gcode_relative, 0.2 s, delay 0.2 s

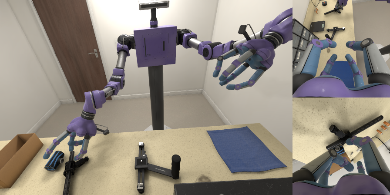R 829 -500 74, 42 -46 -78, 50 -60 62, 56, tips 0 34 122, 35 0 179, 0 109 179, -35 0 179. L 785 183 357, 7 -76 -65, -80 -44 42, 50, tips 0 35 179, 34 0 178, 0 -34 178, -34 0 178. Camera 1244 -138 600, -85 1 -53, 7 99 -8

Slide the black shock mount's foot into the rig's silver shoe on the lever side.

T1 G91 G1 X-2.1 Y14.0 Z3.8 A0.4 B2.1 C0.2 S56.3
T2 G91 G1 X-1.1 Y-7.2 Z2.8 A0.2 B-0.1 C-1.1 S50.1
